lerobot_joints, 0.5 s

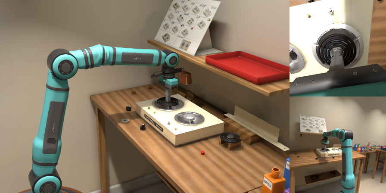R joints 20 9 90 0 80 -5, 710 -235 106, 0 0 -100, 26 97 0, 0. Base. Camera -627 -1351 826, 67 64 -38, 69 -72 -1
{"j1.pos": 19.8, "j2.pos": 9.2, "j3.pos": 90.4, "j4.pos": -0.2, "j5.pos": 80.2, "j6.pos": -4.9, "grip.pos": 0, "forward.pos": 0.0, "left.pos": 0.0, "turn_left.pos": 0.0}

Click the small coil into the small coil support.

{"j1.pos": 19.8, "j2.pos": 9.1, "j3.pos": 90.2, "j4.pos": -0.2, "j5.pos": 80.5, "j6.pos": -4.9, "grip.pos": 0, "forward.pos": 0.0, "left.pos": -0.1, "turn_left.pos": 0.0}
